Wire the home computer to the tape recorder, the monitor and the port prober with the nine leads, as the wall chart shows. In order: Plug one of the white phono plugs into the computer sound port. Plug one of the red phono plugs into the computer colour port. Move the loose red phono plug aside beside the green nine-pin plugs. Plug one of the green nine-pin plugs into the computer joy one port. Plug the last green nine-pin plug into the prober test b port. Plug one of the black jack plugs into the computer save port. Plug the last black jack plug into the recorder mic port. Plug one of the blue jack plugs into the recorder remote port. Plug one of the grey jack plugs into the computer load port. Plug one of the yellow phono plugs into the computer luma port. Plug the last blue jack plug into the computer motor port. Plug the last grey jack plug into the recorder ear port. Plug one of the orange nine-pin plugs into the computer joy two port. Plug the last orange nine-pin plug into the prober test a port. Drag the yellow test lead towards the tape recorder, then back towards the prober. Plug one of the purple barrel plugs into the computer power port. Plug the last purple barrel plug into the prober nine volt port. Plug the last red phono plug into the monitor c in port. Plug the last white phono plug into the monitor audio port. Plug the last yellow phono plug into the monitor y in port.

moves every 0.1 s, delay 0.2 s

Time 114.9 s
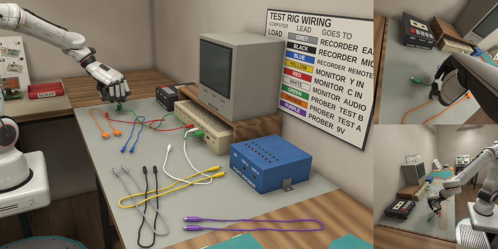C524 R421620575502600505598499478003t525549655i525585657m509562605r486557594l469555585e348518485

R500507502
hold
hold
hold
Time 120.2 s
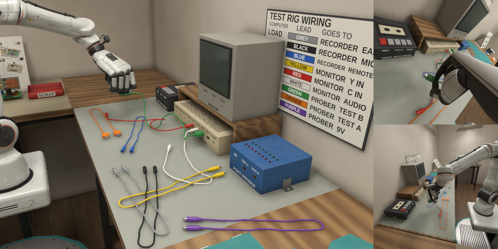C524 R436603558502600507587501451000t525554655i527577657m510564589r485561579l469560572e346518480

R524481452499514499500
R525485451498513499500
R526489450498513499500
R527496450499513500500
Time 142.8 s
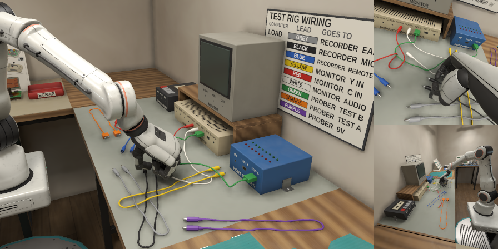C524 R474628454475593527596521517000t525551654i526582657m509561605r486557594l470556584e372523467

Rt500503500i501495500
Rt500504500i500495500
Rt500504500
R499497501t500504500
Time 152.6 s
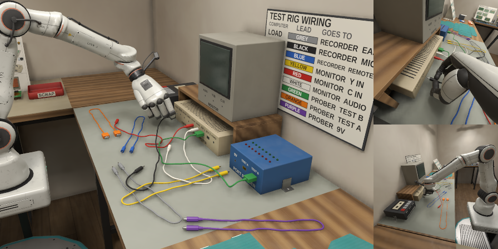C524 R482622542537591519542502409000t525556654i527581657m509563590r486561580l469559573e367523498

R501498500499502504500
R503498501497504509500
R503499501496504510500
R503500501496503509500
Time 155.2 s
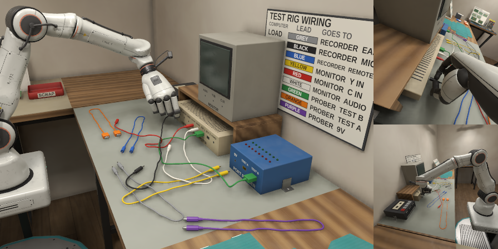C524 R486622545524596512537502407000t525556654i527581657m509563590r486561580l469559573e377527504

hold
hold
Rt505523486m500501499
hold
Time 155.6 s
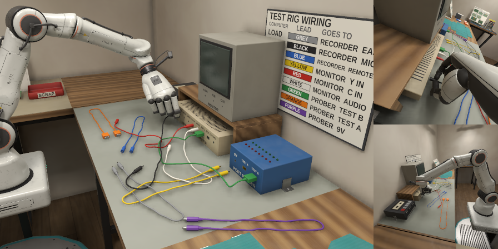C524 R486622545524596512537502407000t525556654i527581657m509563590r486561580l469559573e377527504

hold
R501499500500499499500
R502500500501498498500t506528482i505472481
R504500501501498498500t506529481i505471480
R505499502i506471480
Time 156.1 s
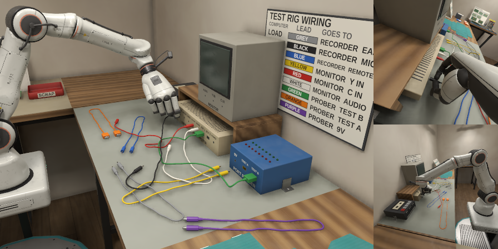C524 R486622545525596512537502407000t525556654i527581657m509564589r486561580l469559573e377527504

R506498503
R506498503
R507498503
R509498504
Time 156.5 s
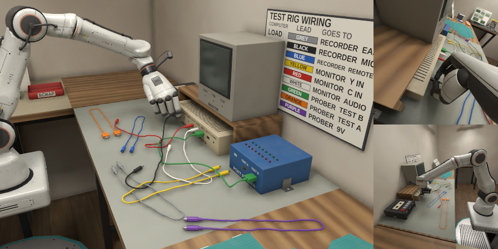C524 R487622545526596513539502408000t524557654i526581657m509564589r486561580l469559573e377528505

Rt506529481
hold
R508498503
hold
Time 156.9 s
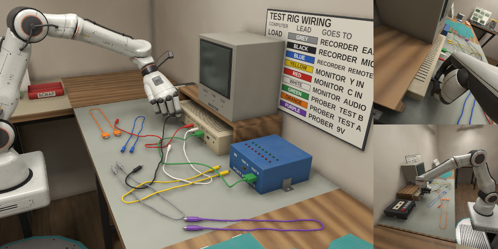C524 R488622546526596513538502408000t522557653i526582657m509564589r486561580l469559573e378528505

hold
hold
hold
hold
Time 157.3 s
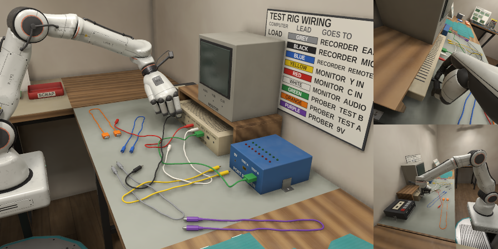C524 R488622546526596513538503407000t521557653i526582657m509564589r486561580l469559573e378528505

hold
R504499501t505519489i504480488
R501499500t501505498i501495498
R500499500t499499500i499500500
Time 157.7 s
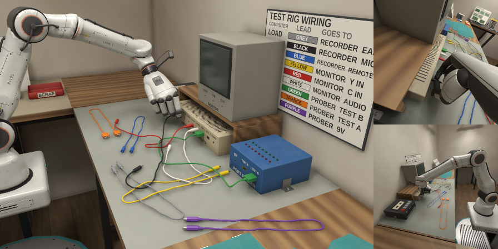C524 R488622546526596513538503407000t521557653i526582657m509564589r486561580l469559573e378528505

Rt499498500i499502500
R497500498500499499500t500498500
R494501495t501497500i500502500
R492501494501499498500t500498500i499502500
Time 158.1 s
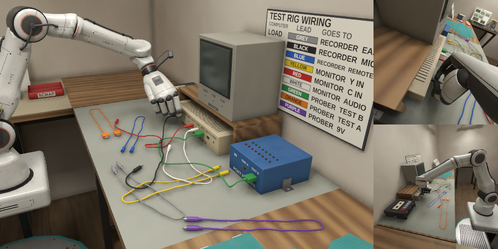C524 R488622546527595513539502408000t521555654i526583657m509564589r486561580l469559573e377527504

R491500494501499498500
R491500494501499498500t500498500i500499500m500499502r500499501l500499501
R492501495t502497501m500499507r500497504l500499502
R495500497500499499500m500497511r500496506l501498507
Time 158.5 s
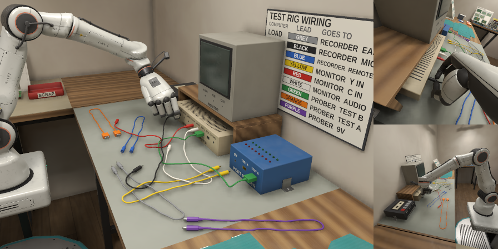C524 R485623544529595515540502408000t521553654i525585657m509564589r486561580l469559573e373525501

Rt502498501m499498511r500498509l501499505
Rm499498506
Rt501499500m500500503r500500506l500500502
Rm500501503r500500503l500500504
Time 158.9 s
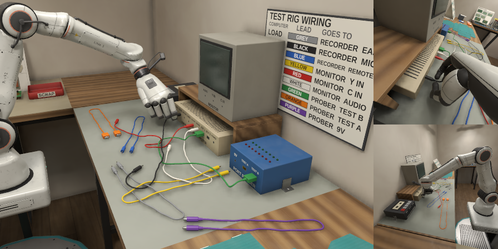C524 R484623543530594515541502409001t523550655i525584657m509561601r486557588l469557579e372524501

Rr500500503l500500502
R499498498t501497500i500502499m500501502l501500502
R497491497t500495500i499504499l501500502
R496481494
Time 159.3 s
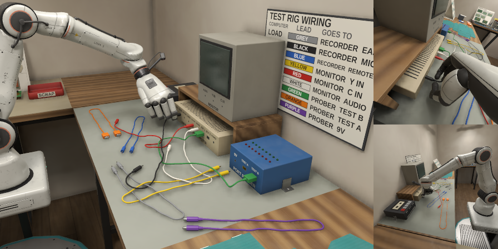C524 R484623543530594515541502409002t524550655i525584657m509561604r486557593l469557582e372524501

R500472484501496500500l500499501
R507467472501491501500l500499501
R514467462501486501500l501499501
R519469458501484501500
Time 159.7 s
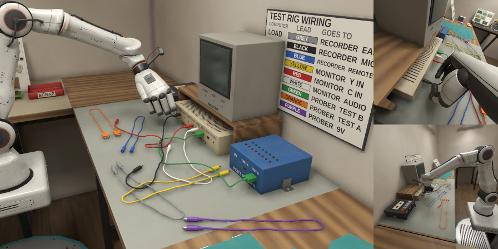C524 R483616540530594516543502410009t524545655i525588656m509562605r486557594l469556584e368523497

R521471455501484500500
R521474454501484500500
R516480454501485499500
R509485454501486499500
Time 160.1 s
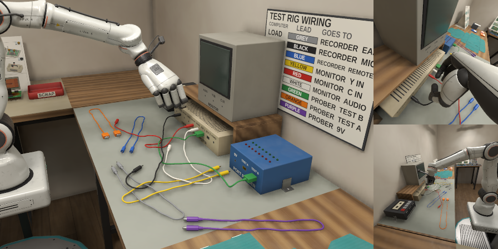C524 R491602521522594525565505424009t524545655i525588656m509562605r486557594l470556585e359519485

R502491457500488499500
R497496459500489499500
R491501462501489500500
R488504465501490500500
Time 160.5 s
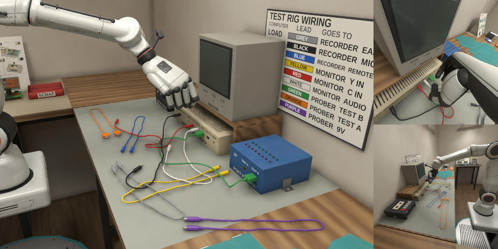C524 R495596503517594531579506439009t524545655i525588656m509562605r486557594l470556585e353518481

R486506469500491500500
R485508472500491500500
R485509474500491500500
R485509474500491500500
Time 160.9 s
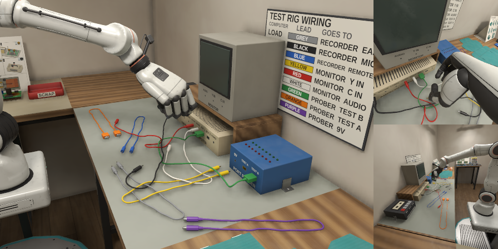C524 R489598489512593534588507453009t524545655i525588656m509562605r486557594l470556585e348518479

R485509475500491501500
R484509475500491501500
R484510474500490501500
R483510473501490500500
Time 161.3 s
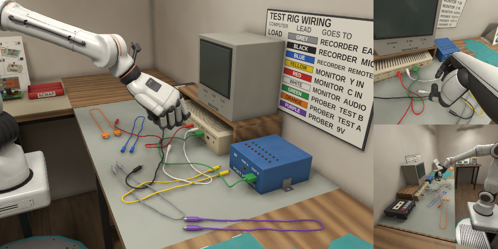C524 R483602478506593536593507465009t524545655i525588656m509562605r486557594l470556585e346518479

R482511472501489501500
R481511470500489501500
R480512467500488501500
R479514466501487501500
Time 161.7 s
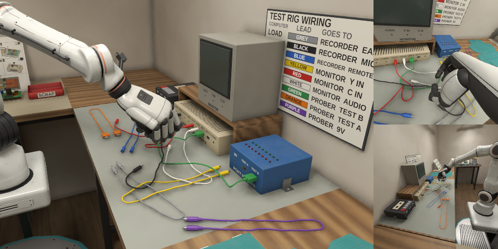C524 R475607466500592538598508480009t524545655i525588656m509562605r486557594l470556585e348518478

R479517466501486501500
R479519468501486501500
R483520477500489501500
R488520487500492501500
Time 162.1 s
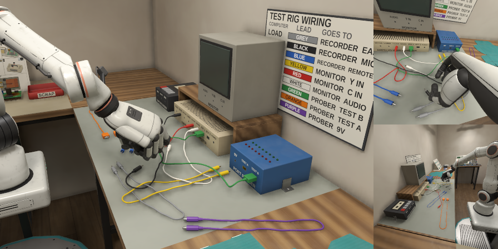C524 R467612453494592539600508497009t524545655i525588656m509562605r486557594l470556585e353518475

R494517497
R498513502
R499507503499499501500
hold
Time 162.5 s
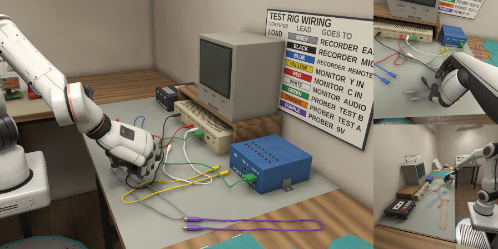C524 R461621447489592539599508509009t524545655i525588656m509562605r486557594l470556585e359519470

hold
hold
hold
R500500501
R500500502
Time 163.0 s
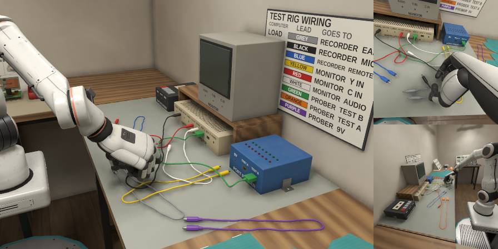C524 R461622447488592538599509509009t524545655i525588656m509562605r486557594l470556585e359520470

hold
hold
hold
R499502508501502498500
R499504515502503496500
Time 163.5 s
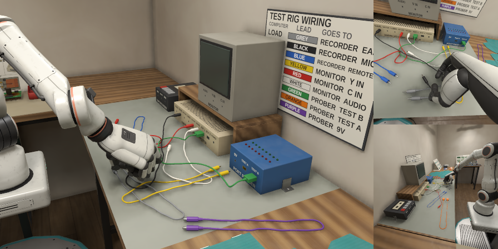C524 R461622448488592538599509509009t524545655i525588656m509562605r486557594l470556585e359519470

R498507520502503495500
R499509519502503495500
R499513515501502496500
R499514509
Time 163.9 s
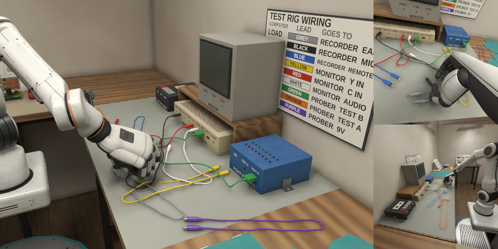C524 R461624453494591540600504506009t524545655i525588656m509562605r486557594l470556585e356519472

R499511504
R499509503
hold
R499503501
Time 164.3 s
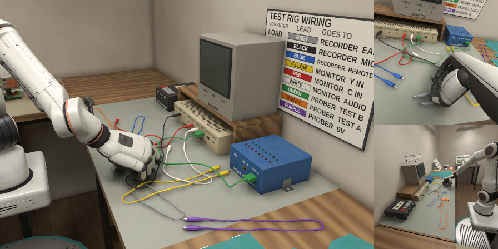C524 R461630457497591541600501505009t524545654i525588656m509562605r486557594l470556585e356519472

hold
Ri500501501
Rt500498501
hold
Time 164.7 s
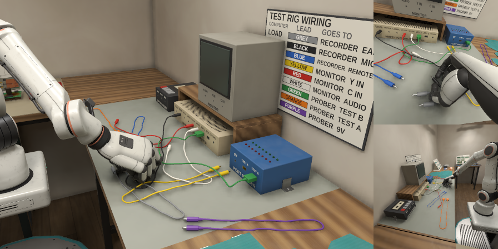C524 R461630458497591541600501505008t524546654i525588656m509562605r486557594l470556585e356519472

hold
hold
Rt500504501i500496501
hold
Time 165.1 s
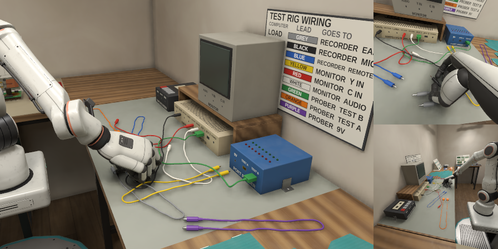C524 R461630458498591541600501504008t525546654i525588656m509562605r486557594l470556585e356519472

Ri500495500
Rt499503500i500495500
Rt499503500i500495500
Ri500495500
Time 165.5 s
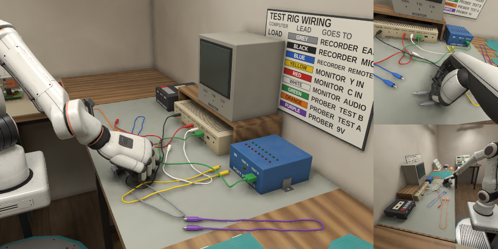C524 R461630458498591541600501504003t525548655i525584656m509562605r486557594l470556585e356519472

Rt500502499i501497499
Rt501513494i502488493m500500497r500500497l500500497
Rt502522489i504480488m500499495r500500496
Rt503524488i505479487r500500496l501501496
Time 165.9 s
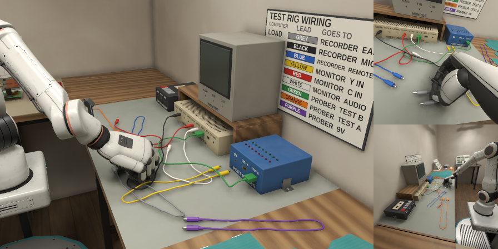C524 R461631458497591541600501504000t525550654i526580656m509562605r486557594l470555584e356519472

R500498500m500500495r500500496l501501496
R500494500t503523488i504479487m500500495r500500496
R500489500t503522488m500500496r500501496l500501497
R500485501t503518491i504482490m500500496r500501496l500501497
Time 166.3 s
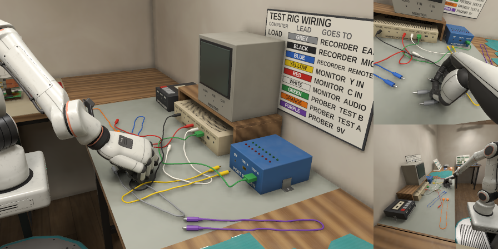C524 R461630458497591541600501504000t525553653i526578655m509561598r486557588l470557579e356519473

R500484503t502514493i502486492m500500496r499501496l500501497
R499484504t501510495i502490495m500500496r499501496l500501497
R499486504m500501496r500501496l500501497
R499489504r500501497l500501497
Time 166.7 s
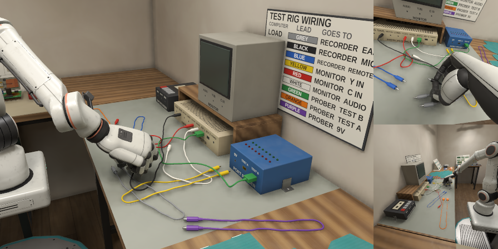C524 R461624458498591541600501504000t524553654i526578656m509561593r486558583l470558575e352518475

R500493503m500502498r500502498l500501498
Rm500502499
Rr499502499
R500500500501500500500t502511495
